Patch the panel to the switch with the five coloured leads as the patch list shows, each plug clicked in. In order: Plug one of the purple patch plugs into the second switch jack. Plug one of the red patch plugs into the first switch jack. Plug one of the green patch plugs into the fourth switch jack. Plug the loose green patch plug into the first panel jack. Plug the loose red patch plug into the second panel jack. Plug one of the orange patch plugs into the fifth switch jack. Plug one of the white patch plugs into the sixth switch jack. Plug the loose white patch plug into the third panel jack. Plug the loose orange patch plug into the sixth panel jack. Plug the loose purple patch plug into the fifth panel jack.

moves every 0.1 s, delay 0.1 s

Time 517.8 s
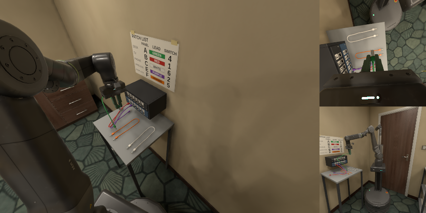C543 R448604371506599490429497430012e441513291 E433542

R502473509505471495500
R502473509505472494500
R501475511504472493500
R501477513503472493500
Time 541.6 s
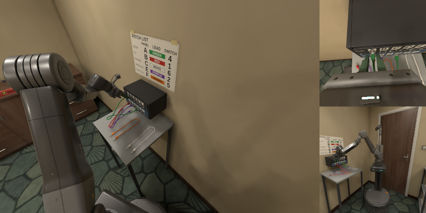C543 R444628423544578544570500429021e428533321 E433542

R490484489499499500500
R485483489499498499500
R478486492499496498500
R473496498498493496500
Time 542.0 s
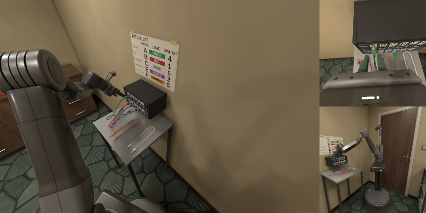C543 R438622420544578544572498431024e426530317 E433542

R472508506498490495500
R475521514498488494500
R480531518497488494500
R484538518497488495500
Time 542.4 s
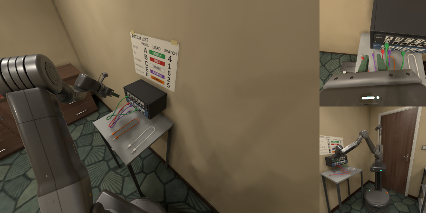C543 R427628424543577548581490443024e421534319 E433542

R486540517498488495500
R487541515497487495500
R488541514497487495500
R490540510497488495500
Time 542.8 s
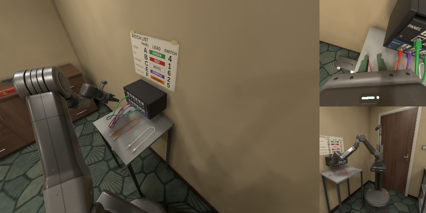C543 R420646432540576551589480460024e416546329 E433542

R492538503497488496500
R494531498498490497500
R498521496499493498500
R500511497
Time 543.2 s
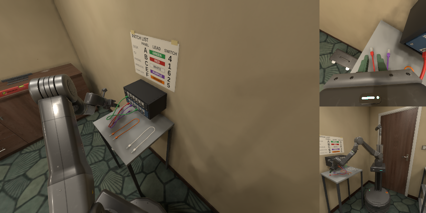C543 R417662433536576554593473475024e413556336 E433542

R500503498500499500500
hold
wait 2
R501499499
hold
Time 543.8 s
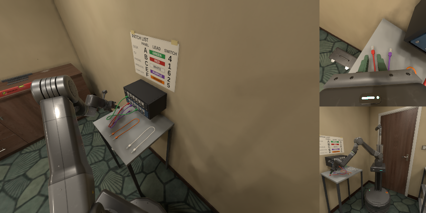C543 R417664433536576555593473477024e413557337 E433542

R502499499
R502498499
hold
hold
hold
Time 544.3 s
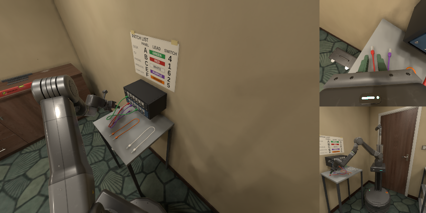C543 R417664433536576555593473477024e414557337 E433542

R502502501
R503505503500499500497
R505509507
R507512510
R508514510500499500500
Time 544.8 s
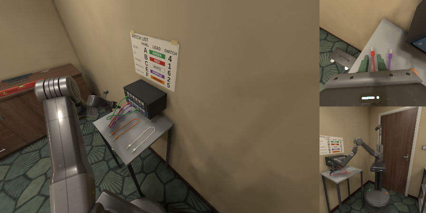C543 R418666435535576555594473478024e414559339 E433542

R507512509
R505509506
R503506504
R502504502
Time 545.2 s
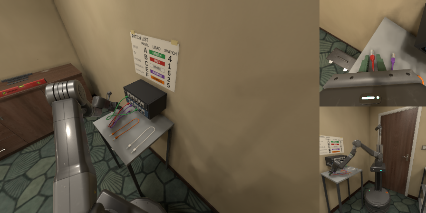C543 R421672439535576555594473479021e416565342 E433542

R502502501
hold
hold
R500499499500500500497
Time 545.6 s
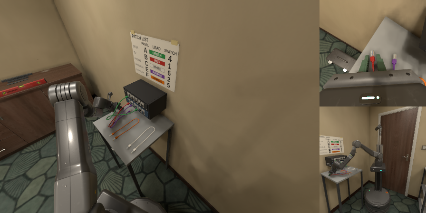C543 R422674440535576555594473479021e416566343 E433542

R500499499500500500496
hold
R501498498500500500497
hold
hold
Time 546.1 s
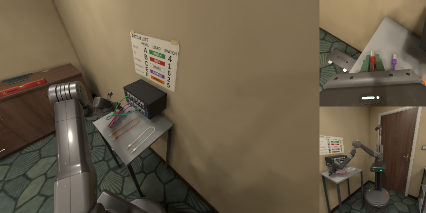C543 R422674440535576555594472479015e416566343 E433542

R500499499501500501500
R500500499501500505500
R501500499502500509500
R502500499503500512500
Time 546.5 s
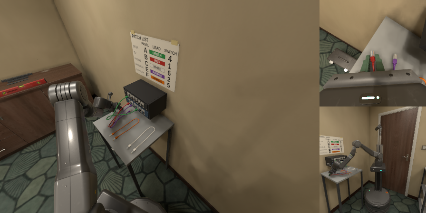C543 R422674440532577556595476479015e417566343 E433542

R501501498503500514500
R500502498503500513500
R501502499502500510500
R501502499501500506500
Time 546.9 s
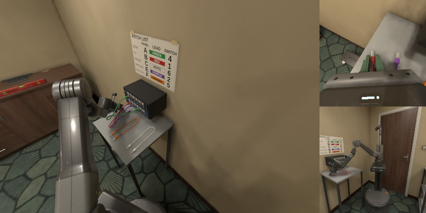C543 R422674440518579559597495478015e422563343 E433542

R501502499501500502497
R500501499500500500496
R500502499500500500509
hold
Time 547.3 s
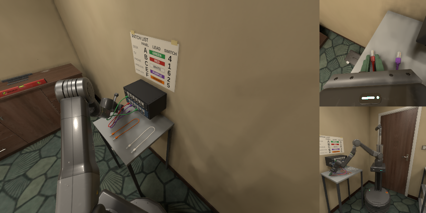C543 R422675441514579560597500478014e424563344 E433542

hold
hold
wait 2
R500502499499500500490
hold
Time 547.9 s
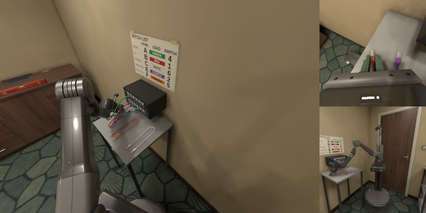C543 R422675441514578560597500478014e424563344 E433542

hold
hold
R500501499500500500494
R500501499500500500494
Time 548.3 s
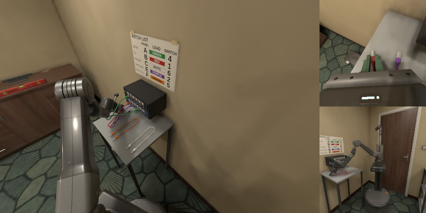C543 R422675441514579560597500478012e423563344 E433542

R500501499500500500494
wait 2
R497495496500501500500
R494487493500503500500
R493472489501507500500
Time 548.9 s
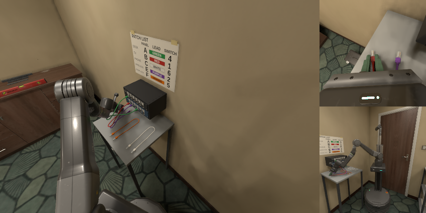C543 R422675440514579560597500477012e423562343 E433542

R493461485501510500500
R496452484500511500500
R502448484500512500500
R507445486500513500500
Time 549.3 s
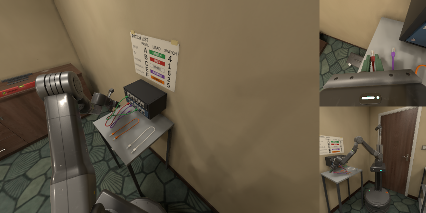C543 R419656434523578558593501462012e419548332 E433542

R511445487500514499500
R514446486499514499500
R518449484499515500500
R525456480500515500500
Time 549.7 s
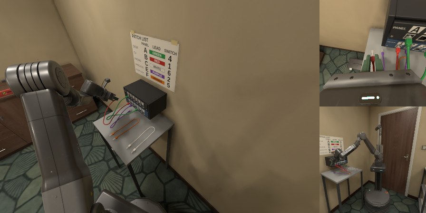C543 R423635429533578552584500446012e420539324 E433542

R531465476500514500500
R535478474500510499500
R536490474501505499500
R529503480502500498500
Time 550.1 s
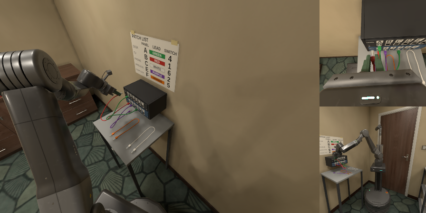C543 R435620419542579545572500431012e425529315 E433542

R521512486503497497500
R513517494504495496500
R508517499504495496500
R505514502503496498500
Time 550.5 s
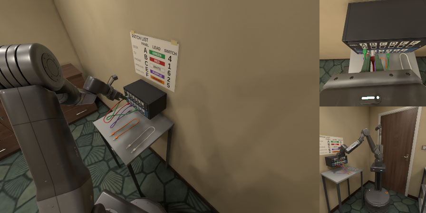C543 R445624413544574550574500433012e430526312 E433542

R505508503502497499500
R505502502
R504500502
R503499502
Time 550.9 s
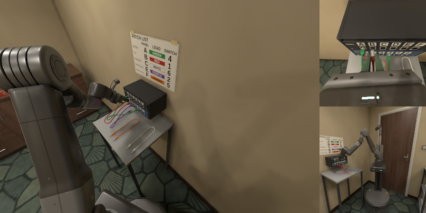C543 R447629415544572554577500437012e431528315 E433542

R503499502
R503499502
R503500502
R503501500
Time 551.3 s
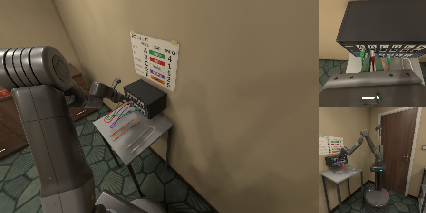C543 R448629416544572554577500437012e432528316 E433542

R504502499
R505503499
R505504498
R505503499498504502500
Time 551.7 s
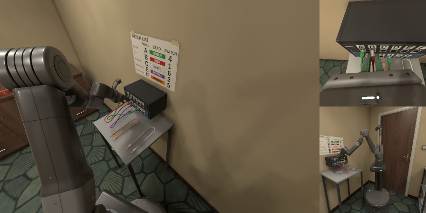C543 R449629416543572555578501437012e433528316 E433542

R505503500495507504500
R504502501494508504500
R504501501495507504500
R503501502497505503500
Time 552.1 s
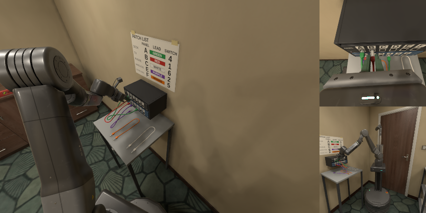C543 R449629417544576548573501432012e432529317 E433542

R502500501
hold
hold
hold
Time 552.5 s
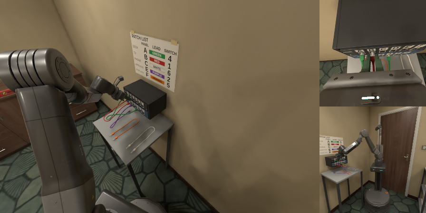C543 R450629417544578544570501429012e431530318 E433542

R503499501
R506499504
R507499505
R507499505
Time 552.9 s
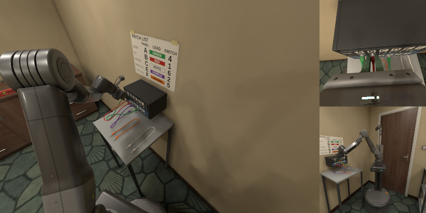C543 R451629418544579544570501429012e432530318 E433542

R506499504
R507499505
hold
hold
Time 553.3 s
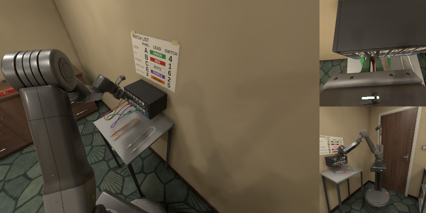C543 R452629419543579543570500429012e433531319 E433542

R505499503501500499500
R503499501
R501499499
R501499498
R501499498
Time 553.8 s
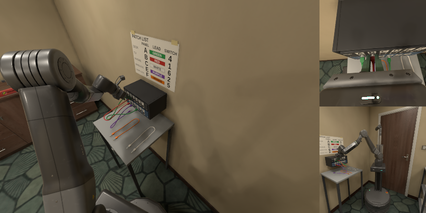C543 R451629419543579543571500429012e432530318 E433542

hold
hold
R501499498501500499510
R501499498501500499509
hold
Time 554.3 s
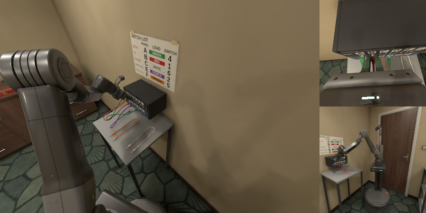C543 R451629418543579544571501429012e432530318 E433542

hold
R500498498500500500500
hold
R499497498
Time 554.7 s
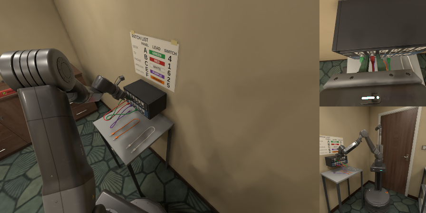C543 R451628418544579544570500429021e432530318 E433542

R498495497
R495490494500500500503
R492484490500501501500
R490482487500504503500
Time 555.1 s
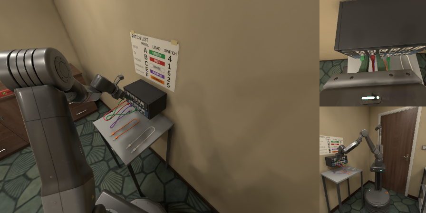C543 R450626417544579544571500429021e431529316 E433542

R488485484501509505500
R488490483501515507500
R487495481502520510500
R487498481502524512500
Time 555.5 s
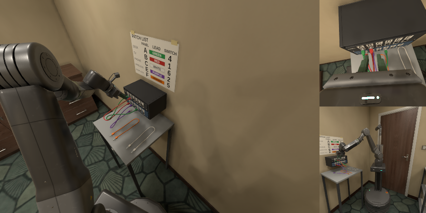C543 R444620411543581539560506420024e429525311 E433542

R488500480502525513500
R490501480502526512500
R495502480501527511500
R500504481501526511500
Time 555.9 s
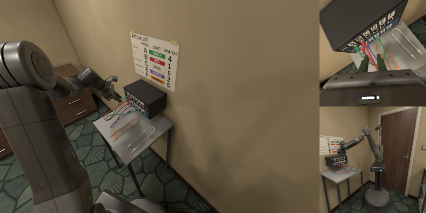C543 R439620403540588526524517405024e428524308 E433542

R506506482501526510500
R508508483500527510500
R506510484500527509500
R502513484500528508500
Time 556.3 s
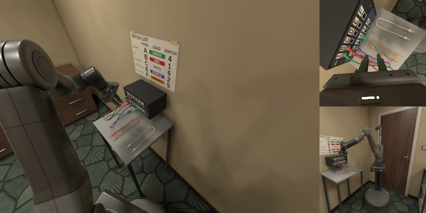C543 R441624395532594511476519405024e430524309 E433542

R498516484499528508500
R496517484498528508500
R495518485498529507500
R494518485498529506500
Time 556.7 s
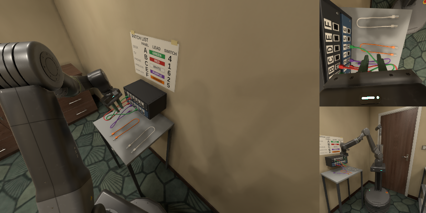C543 R440630389524597499441514421024e431525311 E433542

R494517485497528506500
R494517485496528506500
R494517485496529505500
R493517485495529505500
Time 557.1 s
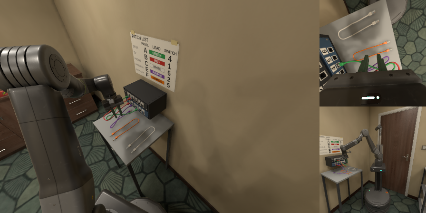C543 R437638383512598487411504454024e432527315 E433542

R494517485495528505500
R494517485494528504500
R493517485493528504500
R494517486492527503500
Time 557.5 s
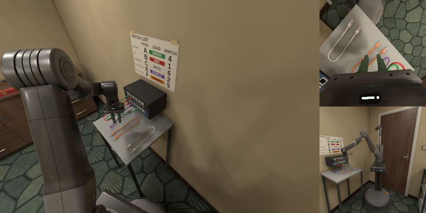C543 R434646377497597477400496496024e434530318 E433542

R495517488492527503500
R496517492491527503500
R499518497490527503500
R501518500490525502500
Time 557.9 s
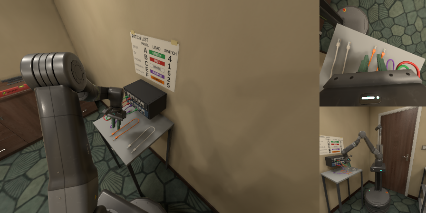C543 R432654372481593469408494538024e436534324 E433542

R503517502490523502500
R502513502492518502500
R501508501495512501500
R500504501498507501500
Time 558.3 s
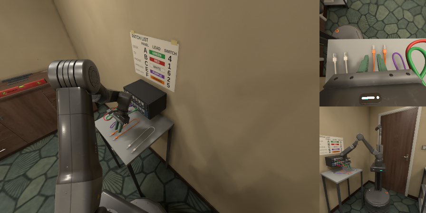C543 R432662373467588465426499568024e441541331 E433542

R501501500
hold
hold
hold
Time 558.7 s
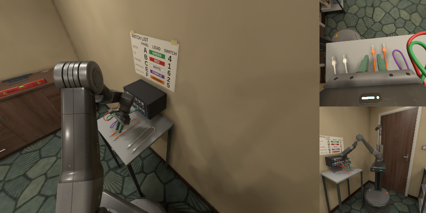C543 R432663373464587466431500572024e442542332 E433542

hold
hold
R498500498
hold
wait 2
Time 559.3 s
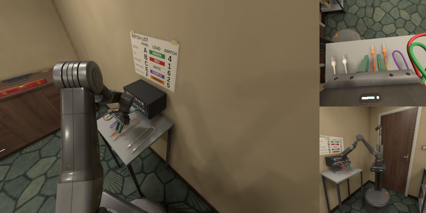C543 R432663373464587466431500572024e442542332 E433542

R499502498
R497507497500499500500
R494512495
R492515493500498500500
R492517492
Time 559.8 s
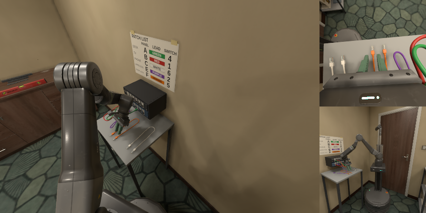C543 R430666372464586465430500571024e441543333 E433542

R493516492500499500500
R494513494
R496508496
R498505497
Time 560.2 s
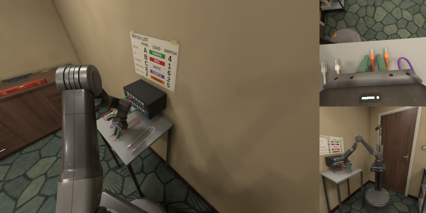C543 R427673369465586464429500570024e439547336 E433542

R499503497
hold
hold
R500499499500500500476
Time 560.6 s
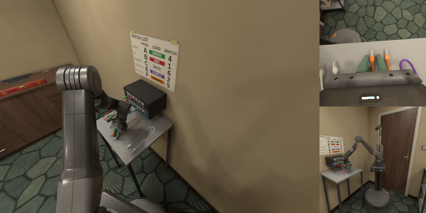C543 R427675369465586464429500570024e438547336 E433542

hold
hold
hold
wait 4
R502493497
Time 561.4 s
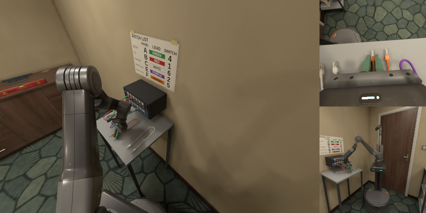C543 R426675369465586464429500570012e438547336 E433542

R504485493
R508473488500503500500
R511463484500506500500
R514454482500510500500
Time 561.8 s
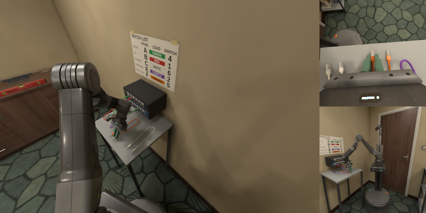C543 R428669366464586465430500571012e440542332 E433542

R515449482500514500500
R514446486500516500500
R512446491500516500500
R509453495503508500500
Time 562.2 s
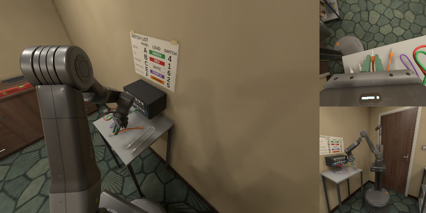C543 R434647359458587473445499584012e446526314 E433542

R506461498506499499500
R504467500508490499500
R503471501509484499500
R503473501510481498500
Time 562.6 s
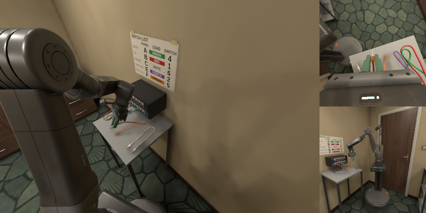C543 R438629358458589481446493584012e447517299 E433542

R503474500511479497500
R502475500511477497500
R502476502511474497500
R502477502511473497500
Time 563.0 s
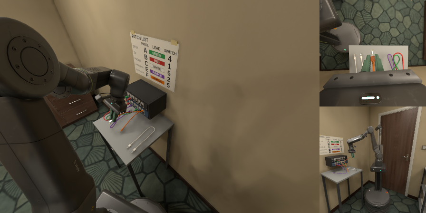C543 R439617359467593484422484561012e446513290 E433542

R502477502510472497500
R502477502510472496500
R502477502509472496500
R501477501508472496500
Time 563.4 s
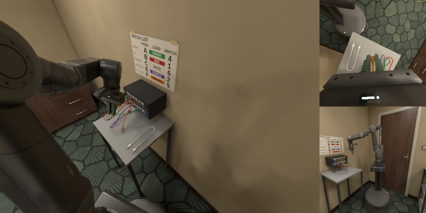C543 R440607360479597487404482520012e444511284 E433542

R502477502508472495500
R502477502508472495500
R502477503507472495500
R502478504506472495500
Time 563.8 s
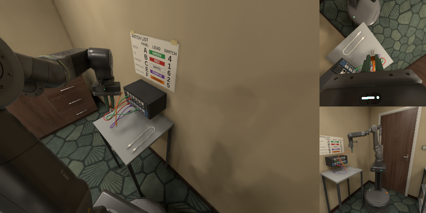C543 R441597362490599493404489476012e443509278 E433542

R502479505506472494500
R503481507506472493500
R503483510505472493500
R503486513504472493500
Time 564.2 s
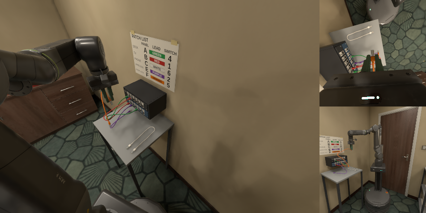C543 R442588364501600500422501437012e443508274 E433542

R503488515503471492500
R503490517503471491500
R504492520503472491500
R505493522502472491500
